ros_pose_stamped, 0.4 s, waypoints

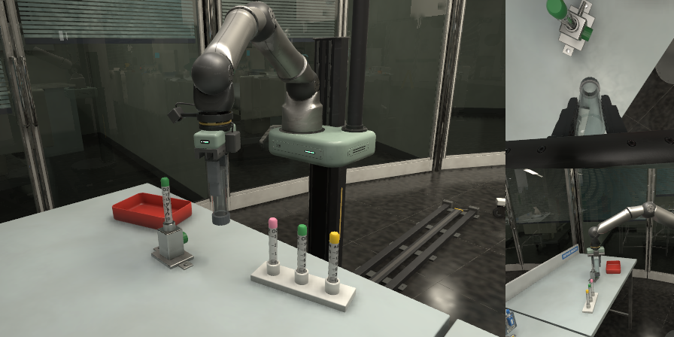R 652 276 167, 0 0 -100, -86 -50 1, 31. Camera 1100 844 425, -66 -69 -29, -72 70 -3
pose: {position: {x: 0.6523, y: 0.2761, z: 0.1670}, orientation: {x: 0.867, y: -0.499, z: -0.001, w: 0.002}}
gripper: {position: 0.0312}

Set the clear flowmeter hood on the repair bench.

pose: {position: {x: 0.6517, y: 0.2749, z: 0.0976}, orientation: {x: 0.786, y: -0.619, z: 0.001, w: 0.000}}
gripper: {position: 0.0212}
